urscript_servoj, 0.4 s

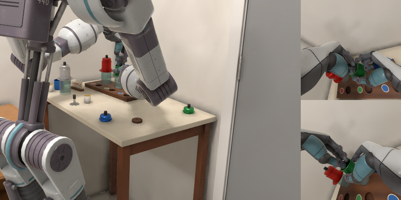R joints 53 -2 -60 60 -37 -19 154, 826 321 113, 33 91 -25, 94 -35 0, 30, tips 22 23 153, 22 90 155, 9 56 79. L joints 47 27 -16 86 24 -77 14, 824 329 158, -1 2 -100, -100 -3 1, 1, tips 22 -47 153, 34 -69 154, 8 -68 154. Torso joints 541. Base. Camera -803 -813 581, 82 48 -30, 51 -86 4
servoj([0.9236, -0.0279, -1.0498, 1.0434, -0.6374, -0.3302, 2.6873]) # right
rq_move(191) # right
set_thumb([0.022, 0.023, 0.153]) # right
set_index([0.022, 0.090, 0.155]) # right
set_middle([0.009, 0.056, 0.079]) # right
servoj([0.8266, 0.4720, -0.2792, 1.4987, 0.4247, -1.3522, 0.2369]) # left
rq_move(253) # left
set_thumb([0.022, -0.047, 0.153]) # left
set_index([0.034, -0.069, 0.154]) # left
set_middle([0.008, -0.068, 0.154]) # left
set_torso([0.541])
set_base([0.000, 0.000, 0.0000])

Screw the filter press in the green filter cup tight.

servoj([0.9238, -0.0298, -1.0487, 1.0391, -0.6401, -0.3283, 2.6877]) # right
rq_move(223) # right
set_thumb([0.021, 0.036, 0.151]) # right
set_index([0.024, 0.075, 0.152]) # right
servoj([0.9547, 0.5449, -0.3309, 1.2481, 1.0365, -1.3422, -0.6494]) # left
rq_move(255) # left
set_thumb([0.022, -0.058, 0.149]) # left
set_index([0.033, -0.064, 0.152]) # left
set_middle([0.008, -0.062, 0.151]) # left
